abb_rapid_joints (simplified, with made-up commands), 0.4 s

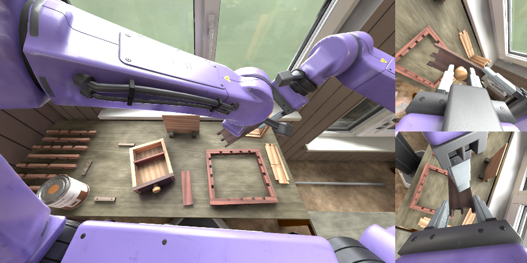R joints 133 63 70 112 105 96 -109, 429 -171 277, -2 47 -88, 80 54 27, 57. L joints 161 1 61 107 -34 -50 147, 400 -117 265, 45 -25 -86, 63 -58 51, 35. Torso joints 516. Base. Head 3 53. Camera 124 4 584, 61 3 -79, 6 -100 0
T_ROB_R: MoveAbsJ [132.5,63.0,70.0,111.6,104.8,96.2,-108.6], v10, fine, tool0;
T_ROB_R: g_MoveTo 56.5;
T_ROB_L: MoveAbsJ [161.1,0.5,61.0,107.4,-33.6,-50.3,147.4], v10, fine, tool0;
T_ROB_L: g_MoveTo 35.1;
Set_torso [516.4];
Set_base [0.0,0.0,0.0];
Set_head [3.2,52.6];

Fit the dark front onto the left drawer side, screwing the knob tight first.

T_ROB_R: MoveAbsJ [132.5,63.0,70.0,111.6,104.9,96.1,-108.6], v10, fine, tool0;
T_ROB_R: g_MoveTo 46.5;
T_ROB_L: MoveAbsJ [161.3,0.5,60.8,107.4,-33.2,-50.2,148.2], v10, fine, tool0;
T_ROB_L: g_MoveTo 23.2;
